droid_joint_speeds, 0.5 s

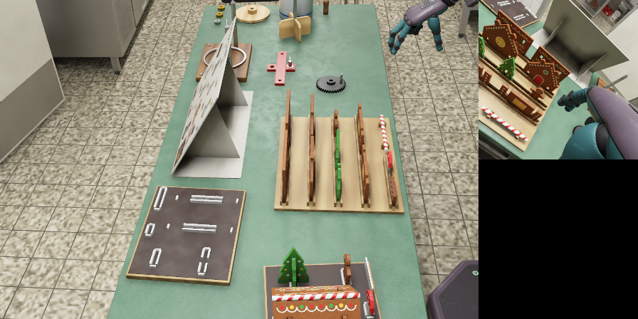R joints 35 6 -17 117 47 42 -82, 386 -239 269, 0 0 -100, 100 0 0, 96, tips 15 -12 123, 23 106 124, 6 106 125, -10 40 71, -21 38 66. Torso joints 752. Base. Camera 767 1123 1058, 6 -76 -64, -100 -3 -6

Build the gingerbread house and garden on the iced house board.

[-0.14, -0.04, 0.09, 0.14, -0.01, -0.24, 0.15, 0.25, 0.000, 0.034, 0.003, 0.002, -0.036, 0.002, 0.000, -0.031, 0.000, 0.000, 0.000, -0.008, 0.001, 0.001, -0.004, 0.000, 0.000, 0.000, 0.000]
